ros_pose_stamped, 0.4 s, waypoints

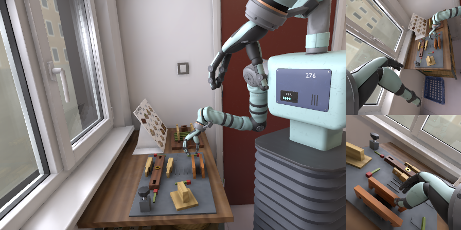R 297 -379 92, 8 32 -95, 91 -40 -6, 23, tips 12 22 104, 17 57 105, 4 57 105. L 480 139 494, 0 0 -100, -34 94 0, 81, tips 13 10 103, 18 -89 104, 3 -90 105. Base. Camera 772 461 557, -40 -88 -27, -90 43 -8
right_pose: {position: {x: 0.2975, y: -0.3788, z: 0.0922}, orientation: {x: -0.828, y: -0.536, z: -0.120, w: 0.113}}
right_gripper: {position: 0.0226}
right_thumb: {thumb_x: 0.0124, thumb_y: 0.0218, thumb_z: 0.1043}
right_index: {index_x: 0.0174, index_y: 0.0570, index_z: 0.1055}
right_middle: {middle_x: 0.0036, middle_y: 0.0569, middle_z: 0.1048}
left_pose: {position: {x: 0.4796, y: 0.1394, z: 0.4942}, orientation: {x: 0.173, y: -0.985, z: -0.001, w: 0.001}}
left_gripper: {position: 0.0806}
left_thumb: {thumb_x: 0.0127, thumb_y: 0.0103, thumb_z: 0.1033}
left_index: {index_x: 0.0178, index_y: -0.0890, index_z: 0.1043}
left_middle: {middle_x: 0.0034, middle_y: -0.0895, middle_z: 0.1052}
base: {forward: 0.0000, left: 0.0000, turn_left: 0.000}

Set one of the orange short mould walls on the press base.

right_pose: {position: {x: 0.3128, y: -0.3520, z: 0.0835}, orientation: {x: -0.828, y: -0.532, z: -0.132, w: 0.117}}
right_gripper: {position: 0.0225}
right_thumb: {thumb_x: 0.0126, thumb_y: 0.0217, thumb_z: 0.1042}
right_index: {index_x: 0.0174, index_y: 0.0569, index_z: 0.1055}
right_middle: {middle_x: 0.0037, middle_y: 0.0571, middle_z: 0.1048}
left_pose: {position: {x: 0.4793, y: 0.1398, z: 0.4941}, orientation: {x: 0.173, y: -0.985, z: -0.001, w: 0.001}}
